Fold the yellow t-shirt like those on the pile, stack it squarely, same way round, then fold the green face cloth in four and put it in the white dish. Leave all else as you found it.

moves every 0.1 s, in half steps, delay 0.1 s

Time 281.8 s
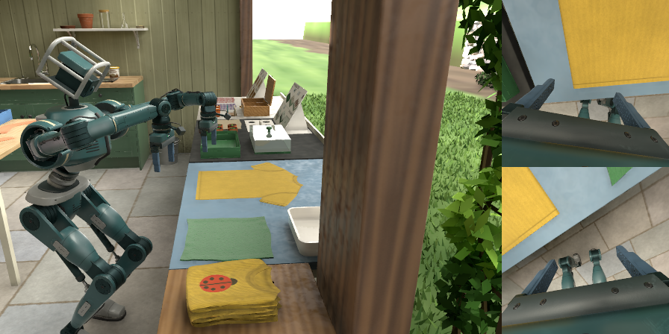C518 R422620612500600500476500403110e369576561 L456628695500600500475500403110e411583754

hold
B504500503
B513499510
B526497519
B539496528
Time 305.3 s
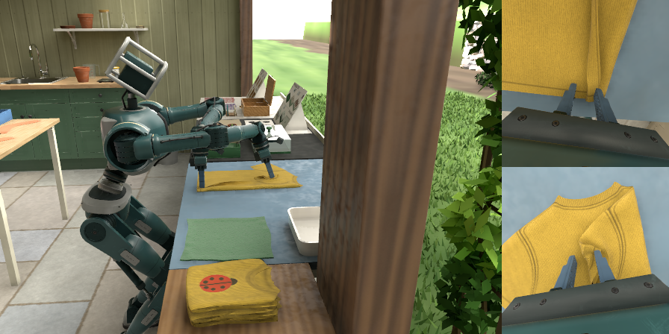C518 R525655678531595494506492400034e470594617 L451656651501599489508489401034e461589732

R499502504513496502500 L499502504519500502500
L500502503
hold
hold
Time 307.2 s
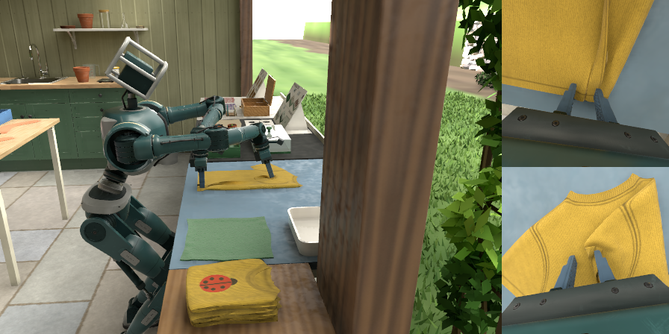C518 R525656683530595502508500400034e470596617 L450657656500600500508500400034e461587729

R497500520 L499500522e494492521
R497500520 L497500520
R499500522 L499500522
R499500522501500498500 L499502522
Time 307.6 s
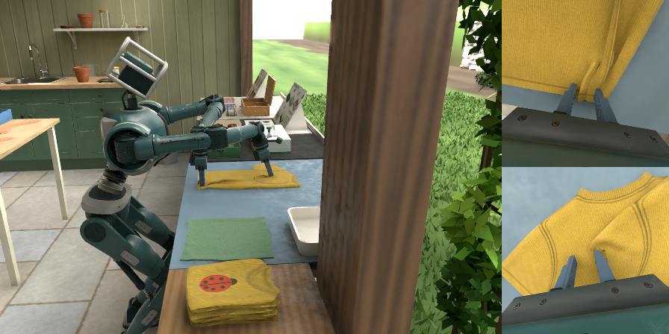C518 R524656687531595502508500400034e469596622 L450657661500600500508500400034e460586733

R499500512
hold
hold
L499500502
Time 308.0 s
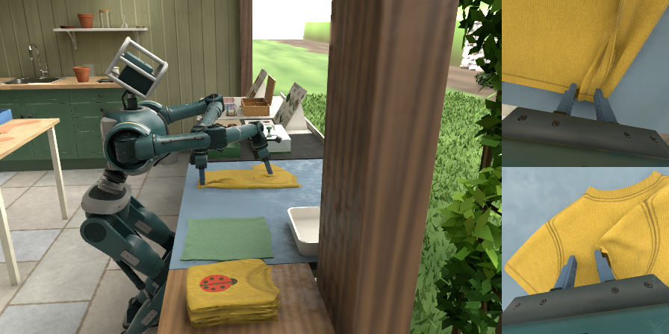C518 R524656690531595503508500400034e469596624 L450657663500600500508500400034e459586736

hold
hold
hold
R498488499 L502502491
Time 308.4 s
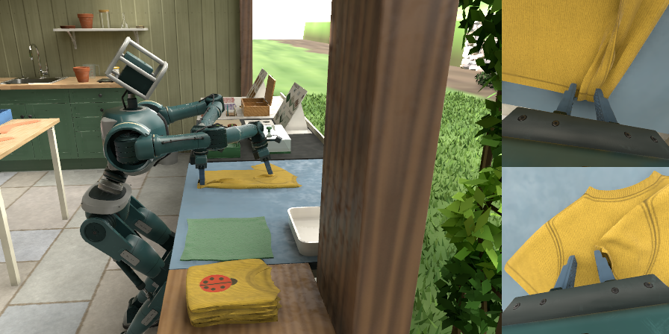C518 R524656690531595503508500400034e469596624 L450657664500600500508500400034e459586736

R496476499499500502500 L502502481
R494470498499500504500 L501500476
R492470497 L502500477
R489466492499500504500 L502500477
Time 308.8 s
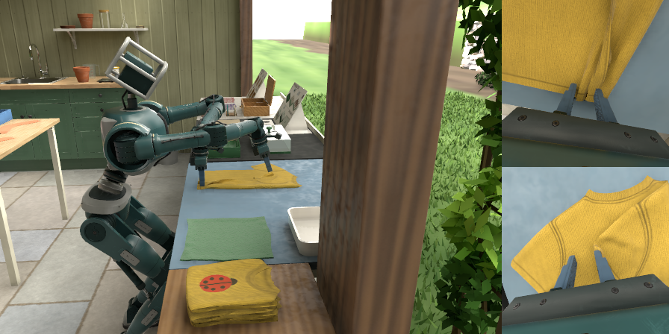C518 R523651690530595503508500400034e468594624 L450657660500600500508500400034e460586733

R482464487498500509500 L502500477
R479464484500500510500 L502500477
R478464483500500510500 L502500477
R478462483499500512500 L501500476
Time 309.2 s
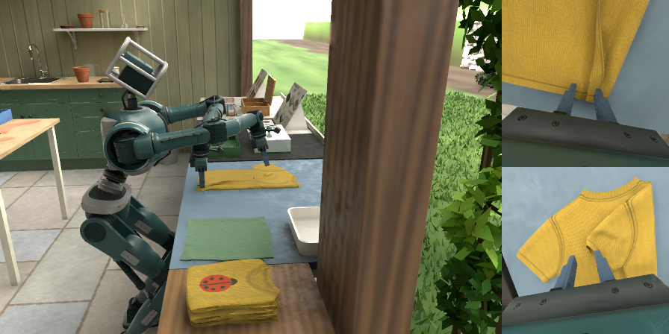C518 R518643687523597502509500400034e469589620 L451657654500600500508500400034e462586727

R478462483499500512500 L501500478
R479462484498500509500 L500490487
R481468486498500509500 L501480496
R486478492 L500484500
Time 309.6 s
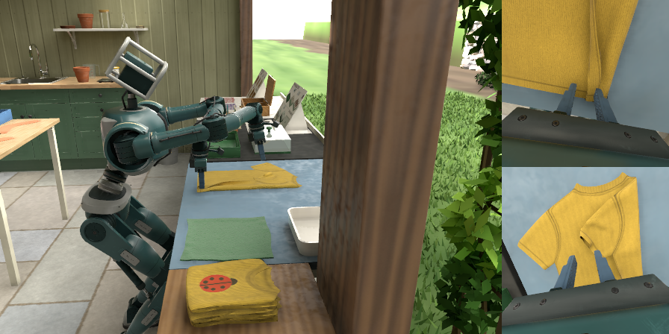C518 R514635684517598502509500400034e469586617 L451655651500600500508500400034e462586724

hold
L500500500
hold
L501500498
L512502494
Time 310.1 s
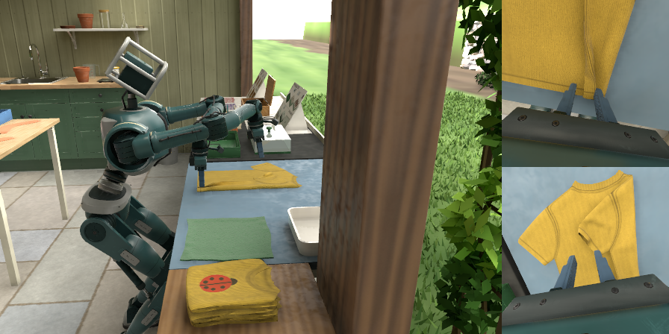C518 R513633683515599501509500400034e469584616 L451654651500600500508500400034e462585724

L521504488
L516508492
L506512499
L501510508
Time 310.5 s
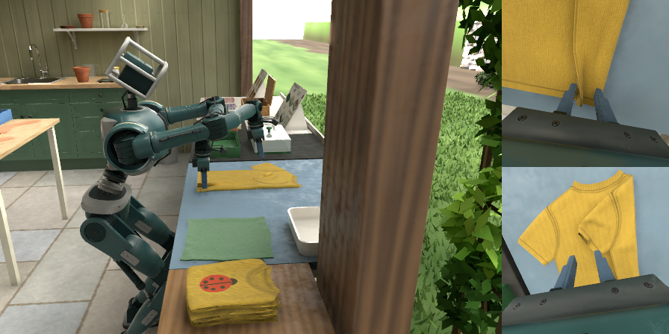C518 R513634683515599501509500400034e469584616 L454656650500600500508500400034e462587723

L500504517
L498500519e497492518
L498500519
L498500519
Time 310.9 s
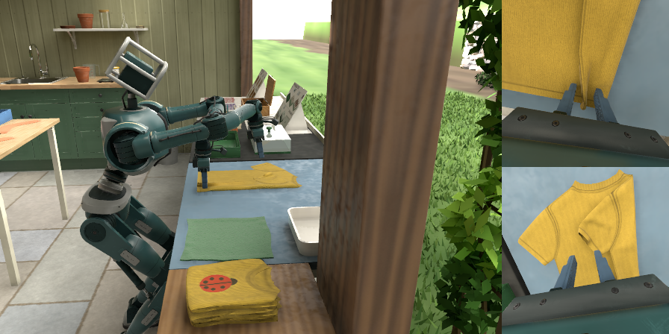C518 R513633683515599501509500400034e469584616 L454656653500600500508500400034e462586726

L498500519
hold
hold
L500500500
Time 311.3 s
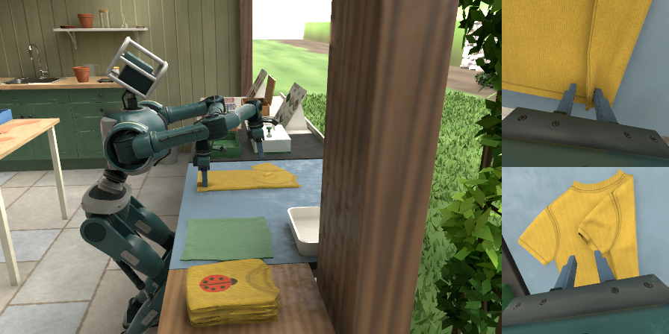C518 R513634683515599501509500400034e469584616 L453656656500600500508500400034e461586729

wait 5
R498498476500500503500 L498500509
R493496452 L498500516
R489496442499502504500 L499500522
R484496445 L498498526
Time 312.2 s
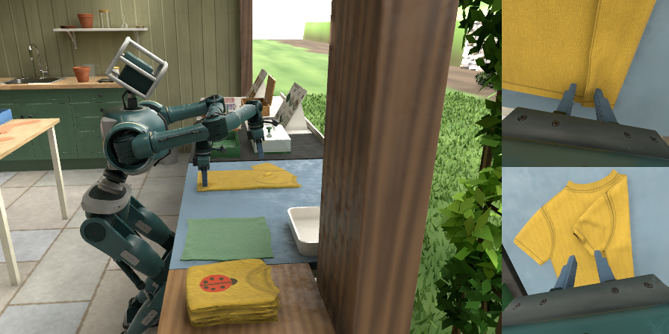C518 R513633678514599502508500400034e470584611 L453656658500600500508500400034e461586730

R480496450499500504500 L497486530
R476498455 L500472533
R474498458499500504500e496492452 L500460537
R472498464499500504492e496492459 L502456541500498500492
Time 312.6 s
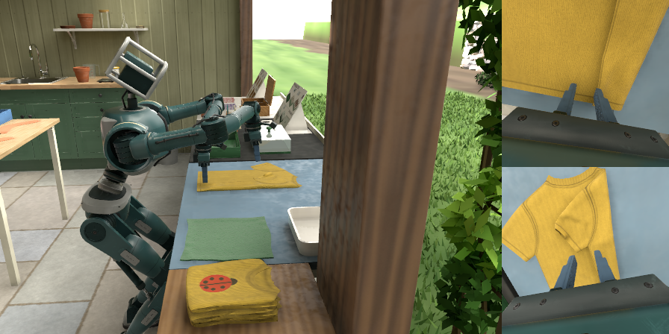C518 R508633667512599501508500400034e470583598 L453653664500600500508500400034e459584737

R467500468499500504500e496498462 L504462551500496500500
R458502469500500507500e494498461 L507472558500492500500
R448502469500500507500 L513474570500490500500
R442502471498500506500 L517476578502488501500
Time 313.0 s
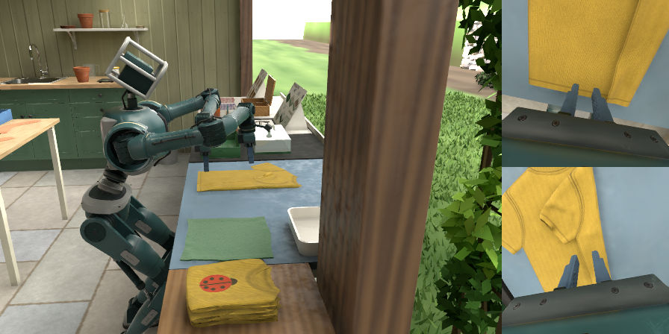C518 R501633659509600501508500400026e469582589 L454645675501600500511500401026e453580749

R436502472498500506500 L524476585502488501500
R433502473500500507500 L530478587500490500500e442498571
R434502475500500507500 L533480587500490500500
R436504479 L535482586500488500500
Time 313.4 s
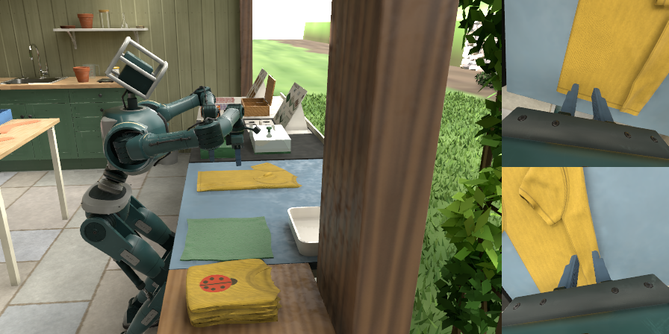C518 R486633653504600501508500400026e467582578 L460639695500600499521499402026e439581769

R439504484498500506500 L539486582502488501500
R446504492500500507500 L542488574503488500500
R452506504 L544492561503490500500
R454506518 L547496550500490500500
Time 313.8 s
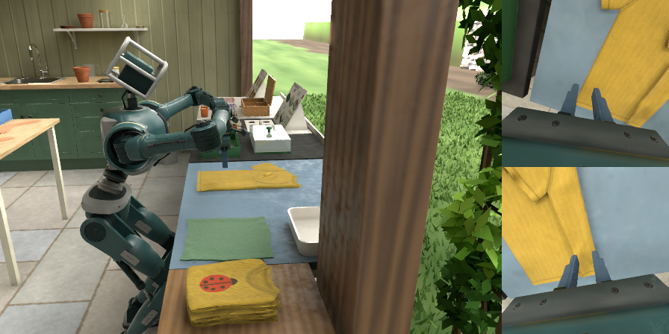C518 R474634650501600500508500400026e466582575 L467637710500600500528500404026e431583776

R453508540 L553500542500486500500
R452510557 L561502536500484500500
R453514572e515490576 L570506533501484498500e517498488
R455516584 L580508530501486498500e524498481
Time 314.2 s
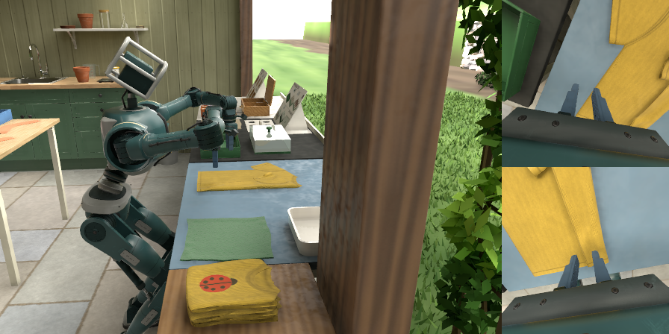C518 R463636660500600500508500400026e469581587 L480637721499600500539500408026e431584777

R456516589 L586510529500486500500e531502476
R459516592500500500500 L588514526500484500500e537508470
R464518588 L583518522500484497500e536506469
R469520584 L577518517500484497500
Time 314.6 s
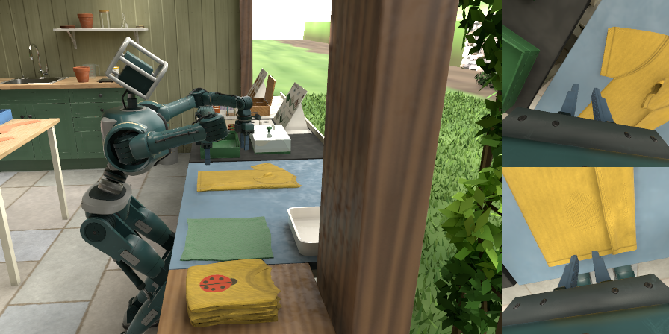C518 R453639679500600500508500400026e470581609 L499639728499600500549500413026e439585770

R476522572 L565518513501486498500
R482522561 L554520508501486498500
R487524548500500500500 L542522504500490497500
R491526538497500500500 L534524501497496498500
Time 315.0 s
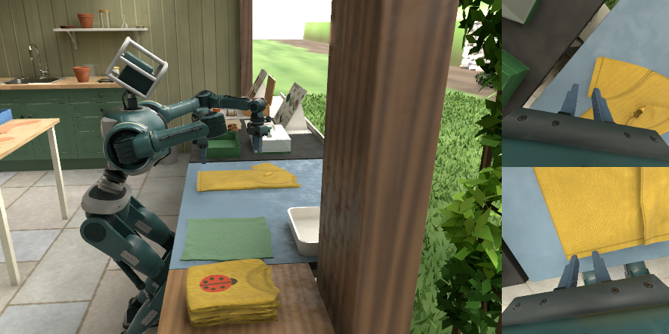C518 R448644694500600500508500400026e467584623 L512644730500600500558500419026e445588764

R493530532496500499500 L527530498495500496500
R494534528 L524534495
R495536524498500499500 L518536493498500496500
R498534519496500499500 L513534490496500495500
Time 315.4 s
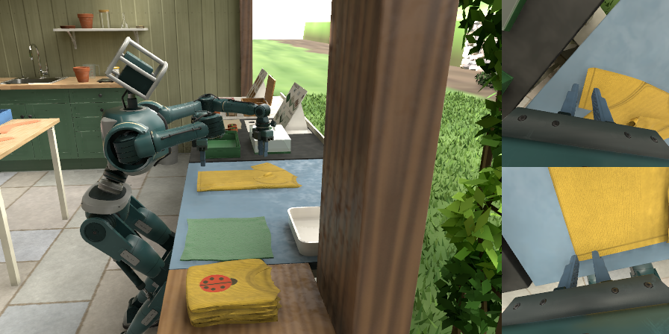C518 R447650700500600497508497400026e466586630 L517650730501600498559497419026e448591762

R499522512 L505522494497500498500
L501508498
hold
hold
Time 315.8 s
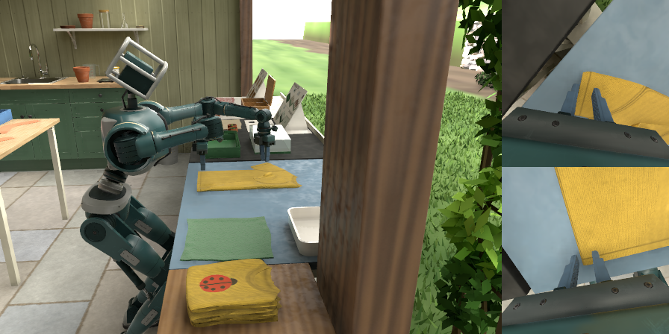C518 R446655703500600495508495400026e464589633 L518655729503600496559495419026e448593761

hold
hold
R500498500
hold
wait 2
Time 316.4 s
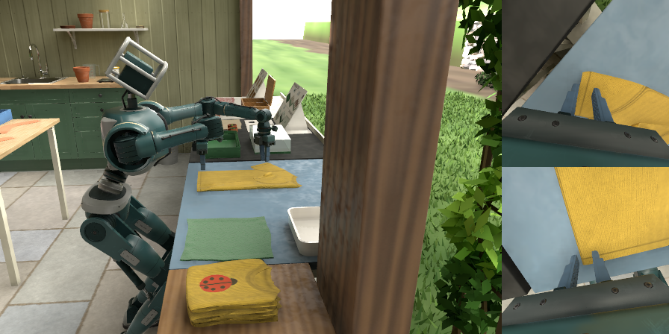C518 R446654703500600495508495400026e464589633 L518655729503600496559495419026e448593761

R500506500 L500506500
R500512500 L500512500
R499516502 L500516500
R499516502 L500514500
R500516500 L500514500
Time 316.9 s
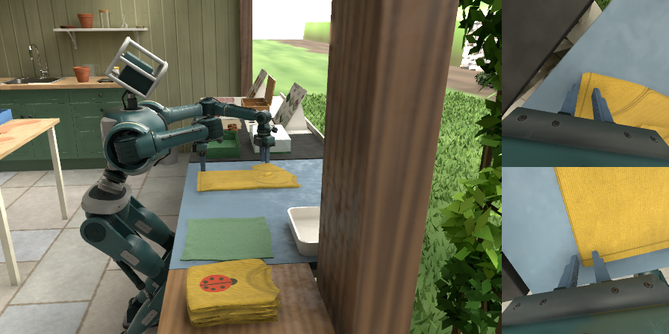C518 R446657703500600495508495400026e464590634 L518657729503600496559495419026e448594761

R500514500 L500514500e501500498
hold
R500506500500500500496 L501502498500500500496
R501506498
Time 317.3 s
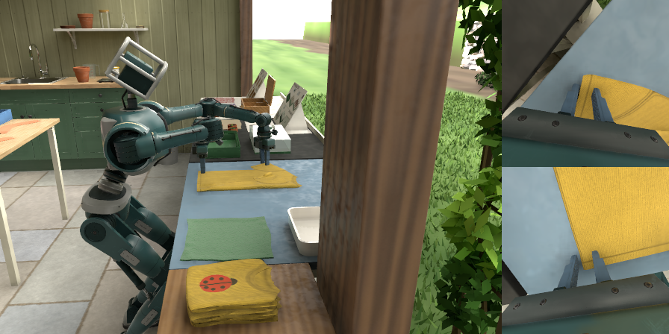C518 R446659703500600495508495400025e464591634 L518659729503600496559495419026e449595761

R500506497500500500496 L504500498500500500493
R501506496 L504500498
R501506496502500501494 L502502497500500500495
R501506496 L502502497
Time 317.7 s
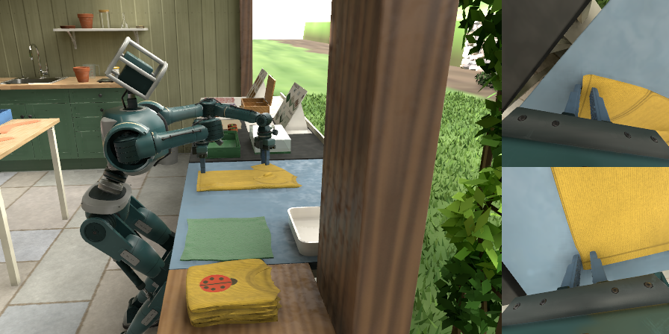C518 R446658702501600495508495400015e465591633 L519659729503600496559495419014e449595760

R501506496500500500496 L504500495500500500496
R499506494 L504500495
R499506494500500500497 L504500495500500500497
R500506493 L502502497
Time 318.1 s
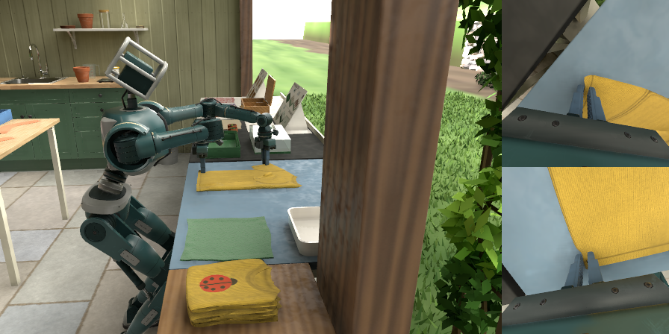C518 R446658702500600495508495400010e465591633 L520659728503600496559495419009e450595759

L502502497500500500504
R501508496
L500504500500500500495
R501506496500500500495
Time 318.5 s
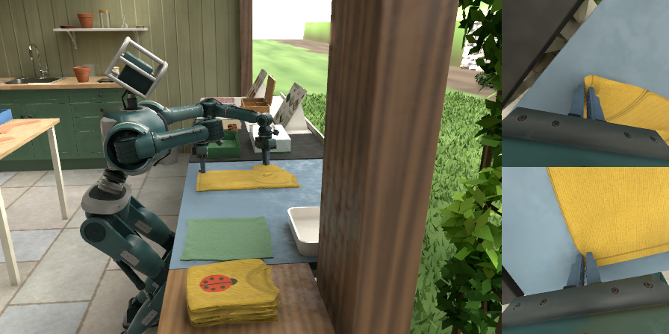C518 R446658701500600495508495400006e465591632 L520659727503600496559495419007e450595759

hold
hold
hold
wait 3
R501498496502500501500 L502478491502504501500
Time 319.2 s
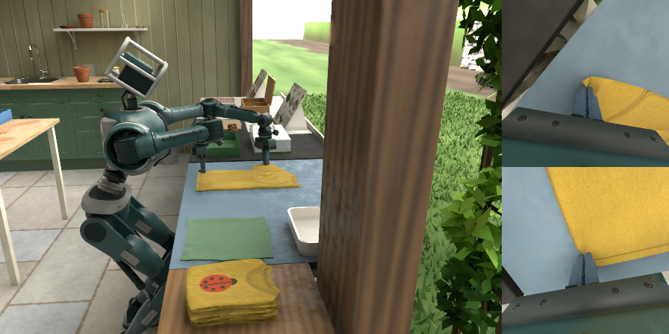C518 R447658701501600496508496400002e465591632 L520659727503600496559495419002e450595759

R500488493504500501500 L503456482504508501500
R500480490507500500500 L502444474506512499500
R500478487507500500500 L502446471507512498500
R502478487507500500500 L503446470507514498500
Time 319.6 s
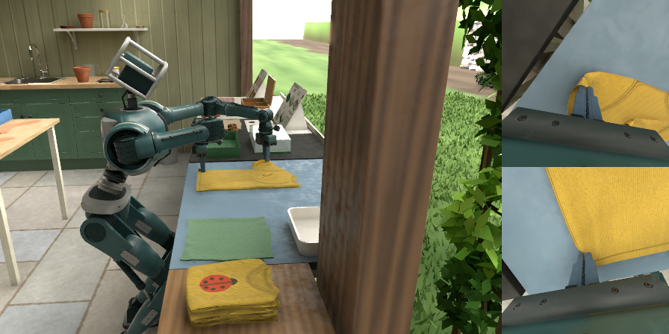C518 R447655699500600500508499400002e467589627 L520650723503600499553497415002e451590756

R501478486509500502500 L502450464508516499500e510468473
R499480484510500503500 L502454461510516500500e512468467
R500482483512500501500 L502456457510518500500e512472464
R503484482512500501500 L504460455510520500500
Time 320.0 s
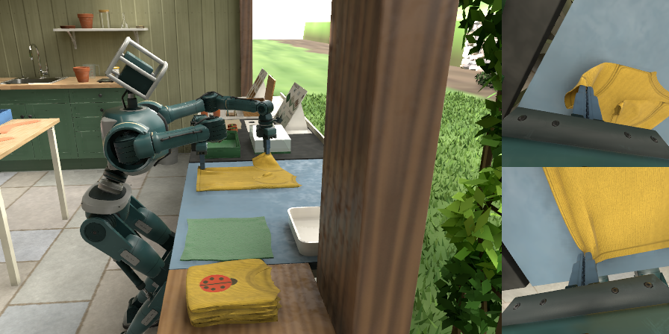C518 R447651696499600506508506400002e468588622 L521640716504600504544502410002e453585751

R502484481512500501500 L505464454511520498500
R502486481513500502500 L504470451511522498500
R503488480514500501500 L504472448511524498500
R501492478514500501500 L504478448512524497500
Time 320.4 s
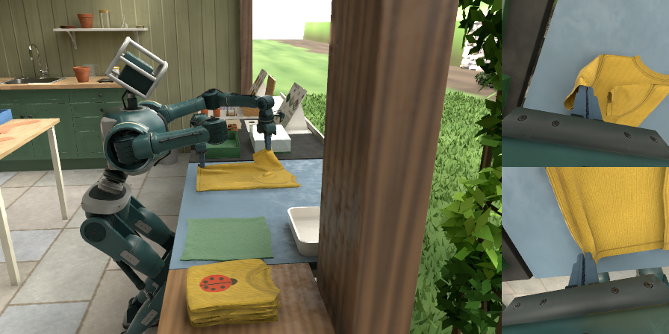C518 R447648692499599516508516402002e471587610 L522632705507599512528510404002e457580740

R501494478516500502500 L504484448512524497500
R501494478516500502500 L504490445511524498500
R501496478514500501500 L505494444513524500500e506486445
R501498478514500501500 L504500445514524498500e506488445
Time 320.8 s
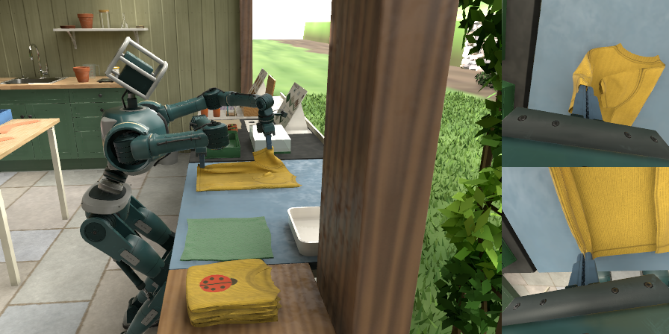C518 R448646687498596528508528404002e471589599 L523629693511598519511518402002e459578729

R501500478516500502500 L504506445512524497500
R503504480516500502500 L504514448511522498500
R503506480513500502500 L506518449511522498500
R503508480513500502500 L504522451511522498500
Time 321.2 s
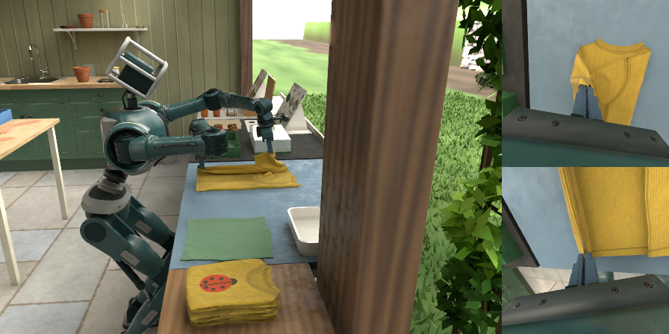C518 R448646683497593537508537408002e471592590 L524630683516595525496526404002e460578720

R502510481514500501500 L503526452511522498500
R502512481512500501500 L505532454510520497500
R500512483512500501500 L505536456510518497500
R501514486512500501500 L504540461510518497500
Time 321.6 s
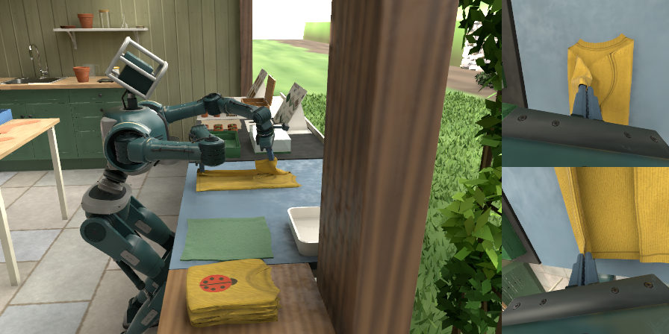C518 R448648679496589546507546412002e469597581 L525635672521593530481534408002e461581710

R501516486510500500500 L502542464508516499500
R502518487509500502500 L502546467507514500500
R501518488509500502500e488514469 L503548470506514499500
R500520490507500500500 L504550475507512498500
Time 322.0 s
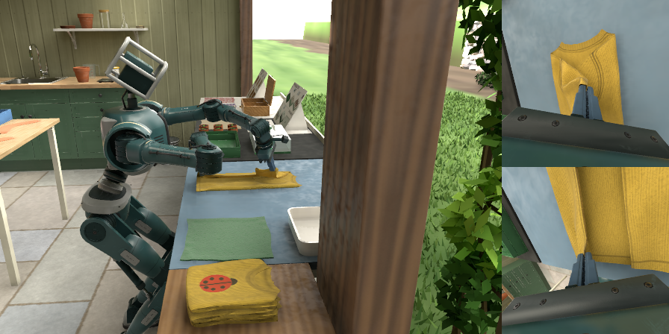C518 R449652676496585553507553416002e467602573 L525645664526591533471540413002e461587702

R499518492506500499500 L502546481504510498500
R499512494 L500528487e500510487
L501510496500502500500
hold
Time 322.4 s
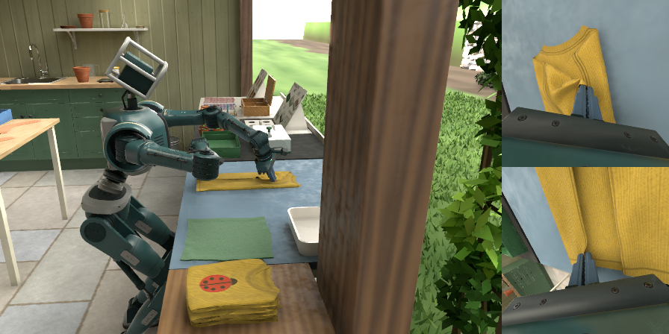C518 R449655674495582556507557418002e465605569 L525654660529589534465543417002e461592697

hold
hold
R501498498500500500518 L498498499500500500518
R501498496 L498498496
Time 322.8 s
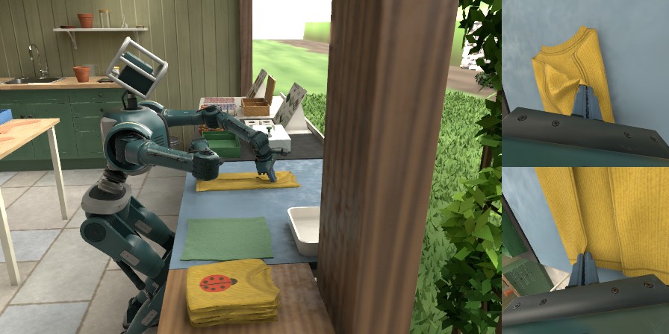C518 R449655674495583556507556418002e465605569 L526654660529589534465543417003e461592697

R500496493 L499496492
R501492488500500500518 L498494489500500500515
R502484484496506499500 L496486485499500502500
R502476481490510500500 L494476481496500502500
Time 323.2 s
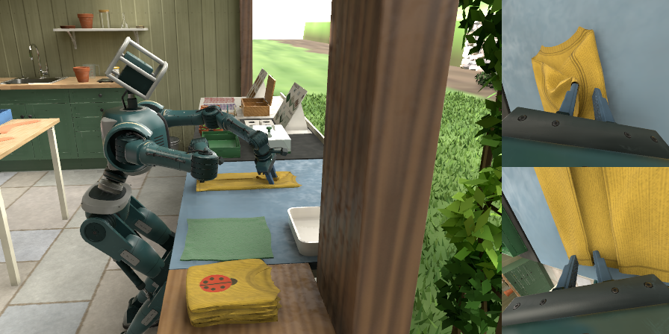C518 R449653671497583555505556417031e464603567 L525652657529590534465542417031e460592695

R501470476486512499500 L490468480495502504500
R502468471486514499500 L488468483495502504500
R502472467488520503500 L485470496495510504500
R504478465488526506500 L480474513495518504500
